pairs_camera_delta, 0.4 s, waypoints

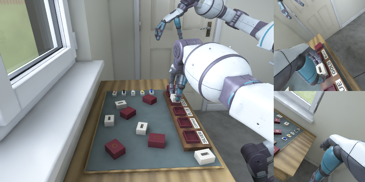R 203 -337 1108, 1 90 44, -100 3 -4, 119, tips 21 -14 152, 30 130 154, 6 130 155. L 181 15 825, -7 92 39, 5 39 -92, 43, tips 22 -25 154, 34 -88 155, 9 -89 154. Base. Camera 452, -1 -90 -44

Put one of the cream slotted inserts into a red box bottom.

R: position x=+0 y=+0 z=-1 thumb thumb_x=+0 thumb_y=+0 thumb_z=+0 index index_x=+0 index_y=+0 index_z=+0 | L: position x=-3 y=+13 z=+1 rotation rx=+3.6 ry=+1.6 rz=-3.6 grip=-14 thumb thumb_x=+2 thumb_y=-19 thumb_z=-3 index index_x=-1 index_y=+10 index_z=-2 middle middle_x=+0 middle_y=+8 middle_z=-2 | base forward=+0 left=+0 turn_left=+0.0
